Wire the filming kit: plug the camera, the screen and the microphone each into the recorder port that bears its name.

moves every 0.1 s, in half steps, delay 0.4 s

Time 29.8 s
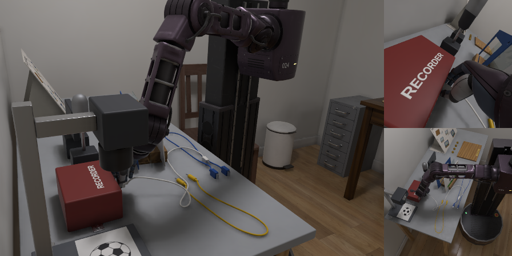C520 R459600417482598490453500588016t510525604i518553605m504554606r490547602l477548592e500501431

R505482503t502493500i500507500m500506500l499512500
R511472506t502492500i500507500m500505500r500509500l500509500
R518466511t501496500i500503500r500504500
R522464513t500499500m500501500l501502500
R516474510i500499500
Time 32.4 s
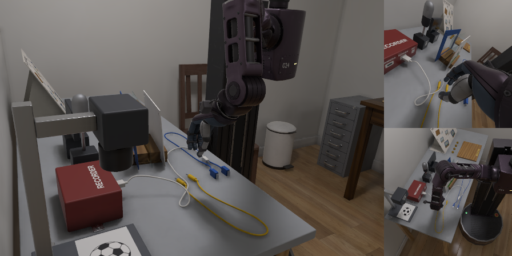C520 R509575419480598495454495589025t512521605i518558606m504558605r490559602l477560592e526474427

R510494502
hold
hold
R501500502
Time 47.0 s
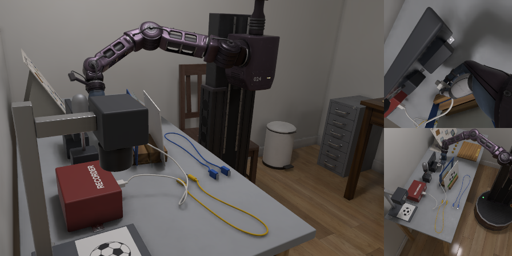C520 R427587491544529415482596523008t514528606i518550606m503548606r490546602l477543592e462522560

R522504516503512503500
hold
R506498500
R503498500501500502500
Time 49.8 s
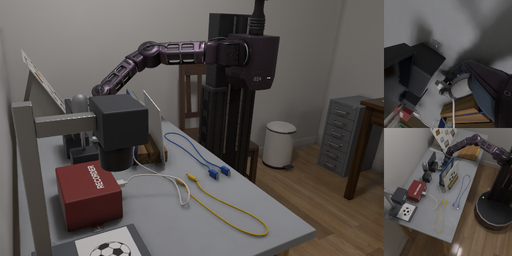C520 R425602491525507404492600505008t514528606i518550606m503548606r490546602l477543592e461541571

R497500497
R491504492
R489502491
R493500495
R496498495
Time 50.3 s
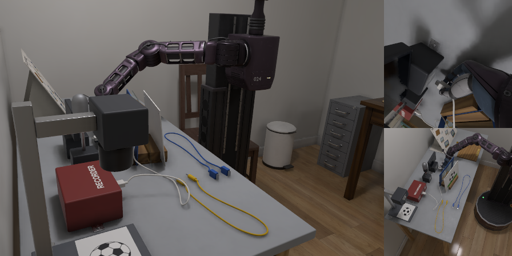C520 R426602492523505403491600504008t514528606i518550606m503548606r490546602l477543592e461540574

R496498495
R496500495
R496500495
R496498495
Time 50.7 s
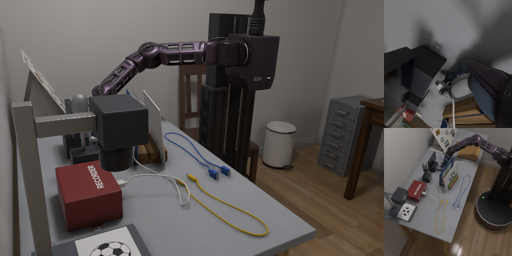C520 R424602491523505403491600503008t514528606i518550606m503548606r490546602l477543592e461542572

R493498495
R495500494
hold
hold
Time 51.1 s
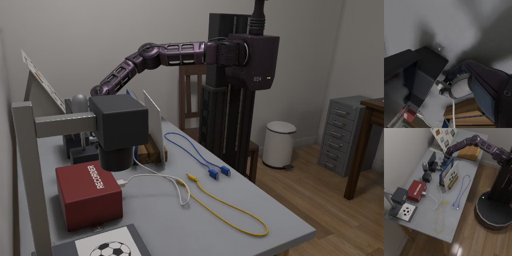C520 R423602490523505403491600504008t514528606i518550606m503548606r490546602l477543592e461542570

hold
R496498495t504516494i499493497m500496498r500499500
R495496494t506531485i499485494m501492496r500498499
R493496492t509543472i499477488m501487493r501495498
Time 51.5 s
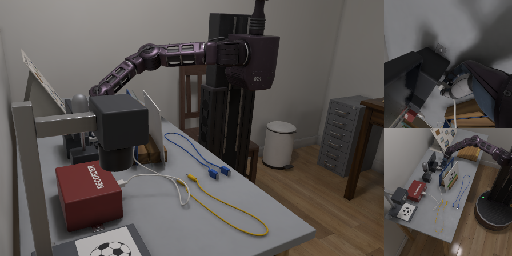C520 R422602490523505403491600503008t511528606i518550606m503548606r490546602l477543592e461543569

R493496492498502501500t510544469i499474487m502485492r501495498
R493496492t510543470i499473486m502484491
hold
hold
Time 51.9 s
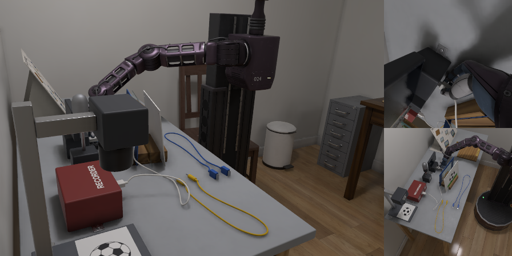C520 R422602490523505403492600504006t511530605i518550605m503549606r490546602l477543592e461543568

Rm504486493
R495500491
R491500489
R488502486
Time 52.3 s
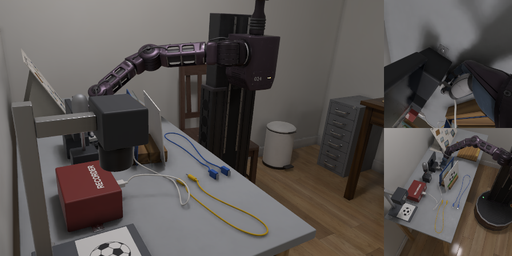C520 R421602489523505403491600503005t512531604i516550606m500547605r490544601l477543592e461544568

R487502485
R487502485t509543470i500474487
hold
hold
hold
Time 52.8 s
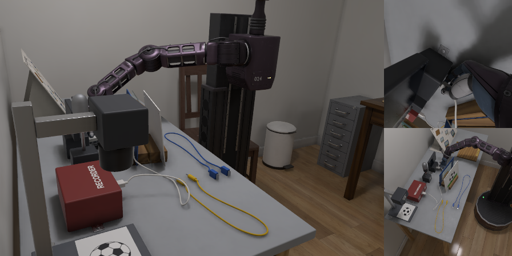C520 R421602489523505403491600503005t511531604i516550605m500548605r490544601l477543592e461545567

R498498494
R500498497
R502500499
R504498499
R504498499
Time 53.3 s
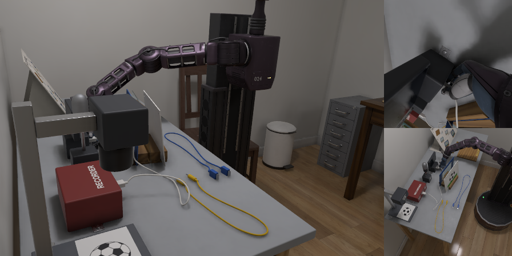C520 R420602489523505403491600503005t510531604i517549605m500548606r490545602l477543592e461545565

hold
hold
Rt506536480i499480491m503488494r500497499
R502496499t502513496i500493498m502496499r500499500
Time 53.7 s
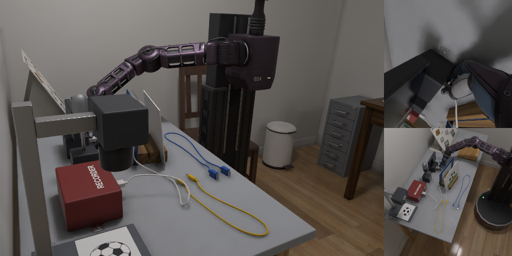C520 R420602489523505403491600503005t511531604i517549606m500548606r490545602l477543592e461545567

R503494500t500499500i499501500m500501500r500501500l500501500
R504492505t499497500i499503500m500503500r500503500l500504500
R509492516t500495499i499504499m499504499r500505500l500505500
R516492531t501490500i500508499m500509499r500508500l500514500
R523490544t501493500i500508499m502508498r500507499
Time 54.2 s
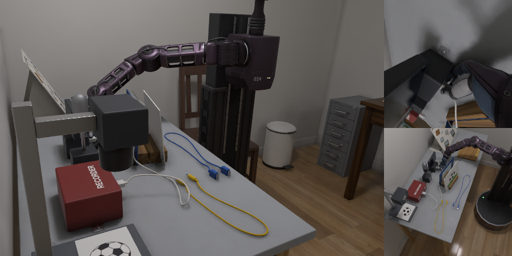C520 R420602489523505403491600503007t512530605i518550606m501549606r490545602l477543592e461544567

R525488547t501496500i501507499m502507498r500506500l499509500
R518492532i501499500m502505499r500504500l500504499
Ri500496500m503503500
Rm501498501l500501500
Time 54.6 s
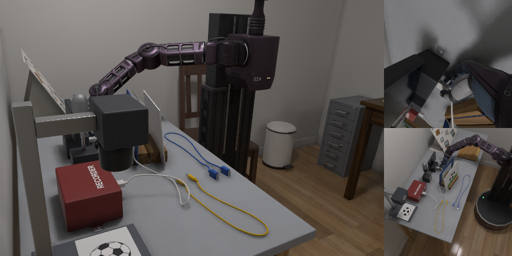C520 R422601492522505403491600503020t512523604i517557605m500555606r489552602l477552592e461542571

Rm501497501
R503498500i500499500
Rm500498500
Rt500501500
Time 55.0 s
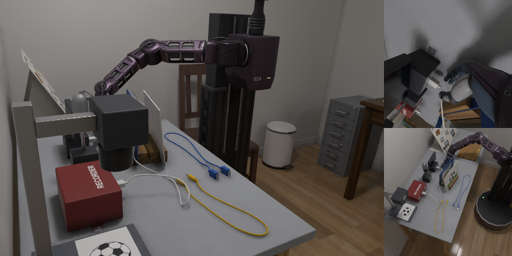C520 R424600498522505403491600503025t512522604i518558605m504560604r489557602l477558591e462539578

hold
hold
R503484503
R501470507
R499452523
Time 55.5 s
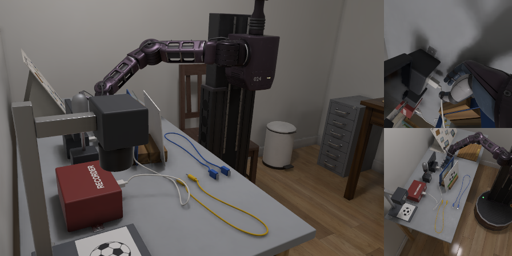C520 R424600498522505403491600503022t512522604i517557605m504557605r489557602l477559592e462539578

R496448535
R496454538
R498468528
R502484514
hold
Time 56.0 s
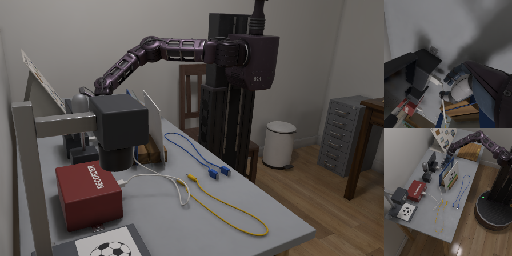C520 R424595500522505403491600503022t512522604i517557605m504557605r489557602l477559592e462535580

hold
hold
R503496500
R503490500e498492494
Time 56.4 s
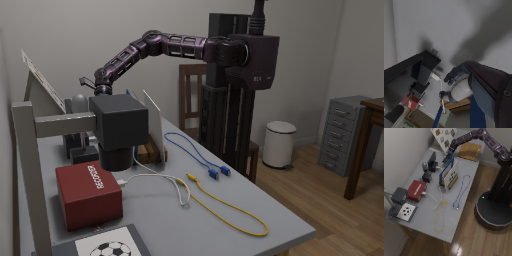C520 R423588506522505403491600503022t512522604i517557605m504557605r489557602l477559592e463530585

R503480500e498482494
R502470499e499470493
R503460500e499464496
R503450500e499456498
R503446500e500454500
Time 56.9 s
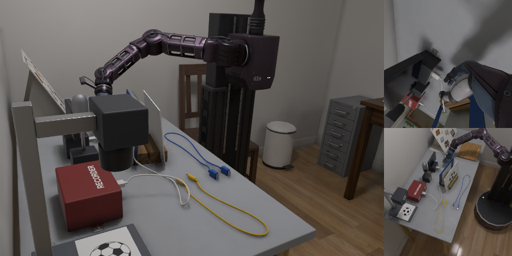C520 R423587506522505403491600503022t512522604i517557605m504557605r489557602l477559592e463530585

R503448500e499454498
R503450497e499454496
R503450497e499454496
R503454497e499458496
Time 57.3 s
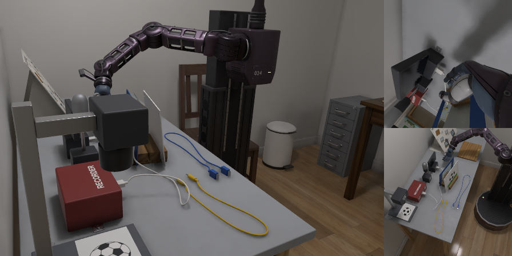C520 R423579506522505403491600503022t512522604i517557605m504557605r489557602l477559592e463522585

R503458500e499464498
R503456500e499460498
R503450500e499456498
R504448499e497452497
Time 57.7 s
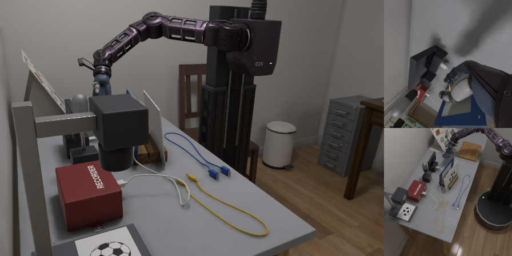C520 R423570506522505403491600503022t512522604i517557605m504557605r489557602l477559592e463513585

R504448499e497452497
R503448500e499452496
R503456500e499460496
R503462500e497466497
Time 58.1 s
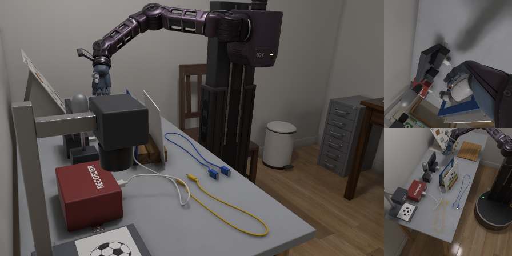C520 R423561506522505403491600503022t512522604i517557605m504557605r489557602l477559592e464504585

R504460499e499464498
R504454499e499458498
R504448499e497452497
R503446500e497452497
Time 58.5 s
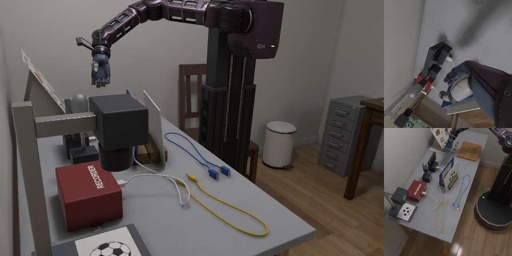C520 R423552506522505403491600503022t512522604i517557605m504557605r489557602l477559592e464495585

R502448499e499454496
R503452497e499458496
R504458499e499460496
R504458499e499462498
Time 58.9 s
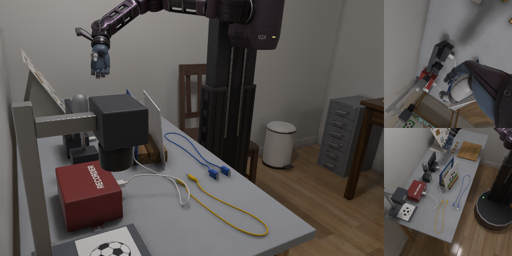C520 R423543506522505403491600503022t512522604i517557605m504557605r489557602l477559592e464486585

R503456500e499460498
R503458500e496460495
R504466499e498466494
R504476499
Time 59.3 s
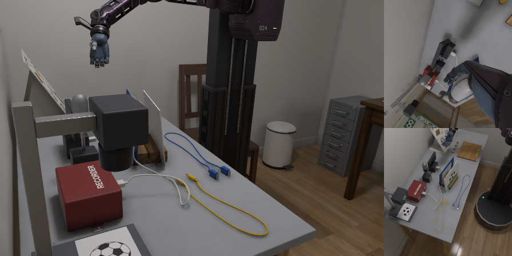C520 R423534506522505403491600503022t512522604i517557605m504557605r489557602l477559592e464477585

hold
hold
hold
hold
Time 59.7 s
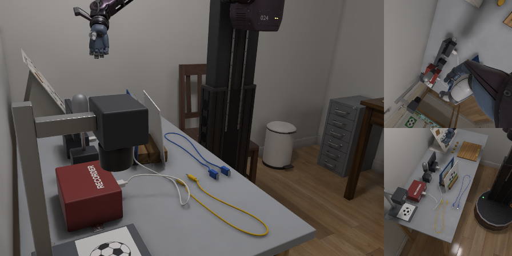C520 R423527506522505403491600503022t512522604i517557605m504557605r489557602l477559592e463469585

B502499500
B508496500
B518492500
B529487500
B539482500
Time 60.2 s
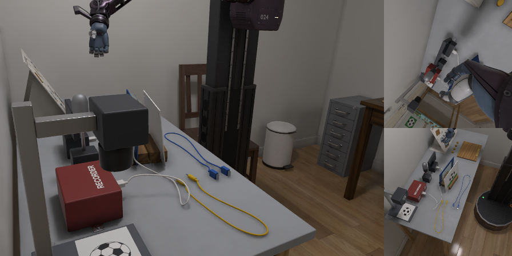C520 R423526506522505403491600503022t512522604i517557605m504557605r489557602l477559592e463468585

B548478499
B555475499
B560473499
B563471500
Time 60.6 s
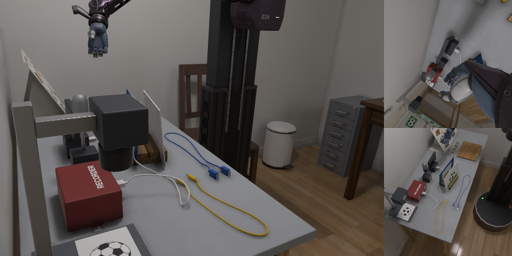C520 R423526500522505403491600503022t512522604i517557605m504557605r489557602l477559592e464468578

B564471500
B563471500
B559473499
B555475499
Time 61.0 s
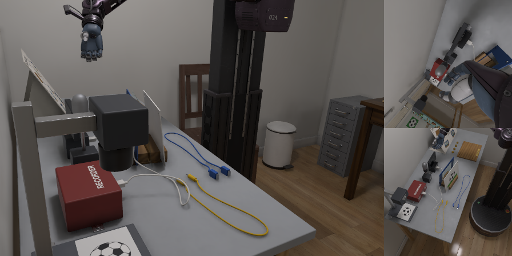C520 R425526476522505403491600503022t512522604i517557605m504557605r489557602l477559592e466468555

B547479499
B539482500
B529487500
B520491500
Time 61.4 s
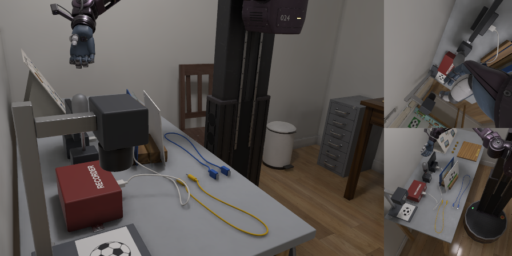C520 R427526447522505403491600503022t512522604i517557605m504557605r489557602l477559592e468468527

hold
hold
hold
hold
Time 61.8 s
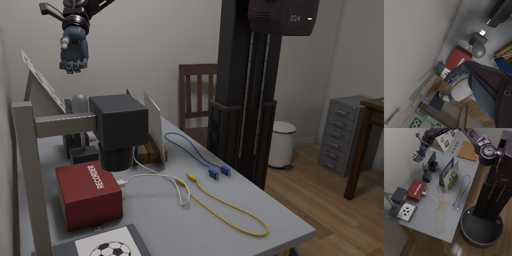C520 R428526429522505403491600503022t512522604i517557605m504557605r489557602l477559592e469468509

hold
hold
hold
hold
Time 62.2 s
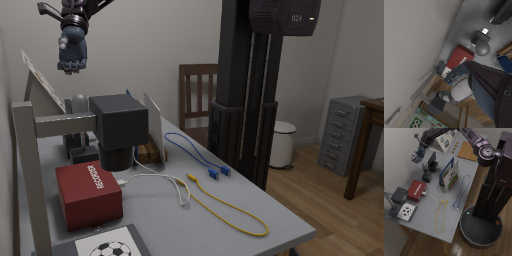C520 R428526428522505403491600503022t512522604i517557605m504557605r489557602l477559592e470468507

hold
R504498499
R508498491503500497500
R515500481506500492500
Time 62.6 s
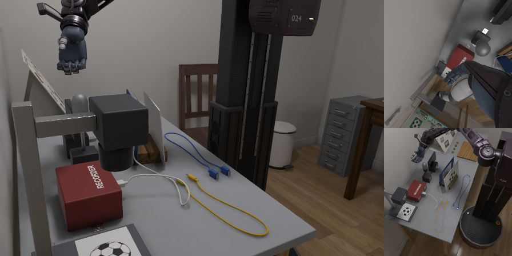C520 R428526427522505403491600503022t512522604i517557605m504557605r489557602l477559592e469468506

R523500469512500487500e494490468
R535502458518502481500e493488461
R544506448524502476500e495484451
R556514443530504471500e495482440
